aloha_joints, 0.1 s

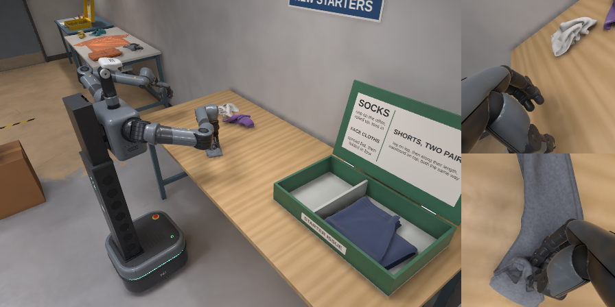R joints 62 56 -65 108 79 -95 -1, 498 -189 33, -32 -63 -71, 31 64 -71, 8, tips 17 35 124, 25 59 125, 6 60 125, -14 59 121. L joints 74 118 -77 139 72 -51 57, 495 343 184, 0 0 -100, -100 -8 0, 47, tips 16 -15 124, 26 -78 125, 6 -78 124, -15 -78 121. Torso joints 570. Base. Camera -363 -1563 1076, 48 67 -56, 79 -61 -6
[1.295, 2.053, -1.342, 2.433, 1.265, -0.883, 0.986, 0.49, 0.016, -0.015, 0.124, 0.026, -0.078, 0.125, 0.006, -0.078, 0.124, -0.015, -0.078, 0.121, 1.074, 0.973, -1.136, 1.882, 1.381, -1.654, -0.013, 0.08, 0.017, 0.035, 0.124, 0.025, 0.059, 0.125, 0.006, 0.060, 0.125, -0.014, 0.059, 0.121, 0.570, 0.000, 0.000, 0.000]

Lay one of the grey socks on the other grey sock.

[1.296, 2.053, -1.342, 2.434, 1.265, -0.884, 0.987, 0.49, 0.017, -0.016, 0.124, 0.027, -0.078, 0.125, 0.006, -0.079, 0.124, -0.015, -0.079, 0.121, 1.028, 1.027, -1.091, 1.934, 1.374, -1.563, -0.027, 0.20, 0.017, 0.026, 0.124, 0.025, 0.064, 0.125, 0.006, 0.065, 0.125, -0.014, 0.063, 0.121, 0.570, 0.000, 0.000, 0.000]
